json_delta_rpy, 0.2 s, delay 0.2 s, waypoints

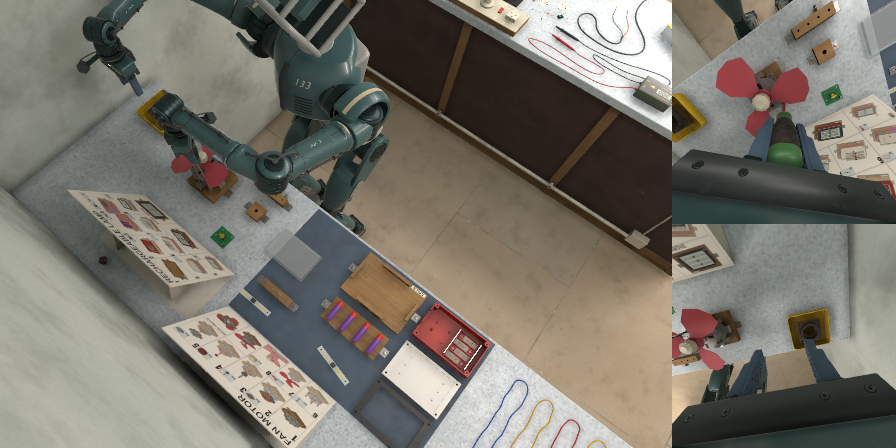R 469 -325 290, 0 1 -100, 17 -98 -1, 56. L 452 -40 248, 0 1 -100, 55 84 0, 29. Base. Camera 599 780 1422, -25 -31 -92, -77 64 0

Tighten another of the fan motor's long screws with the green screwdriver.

{"right": {"position": {"x": 0.2, "y": 0.2, "z": 0.2}, "rotation": {"roll": -0.1, "pitch": 0.1, "yaw": 0.6}}, "left": {"position": {"x": 0.3, "y": -0.4, "z": 3.0}, "rotation": {"roll": 0.0, "pitch": 0.0, "yaw": 14.9}, "grip": 0.01}, "base": {"forward": 0.0, "left": -0.2, "turn_left": 0.0}}
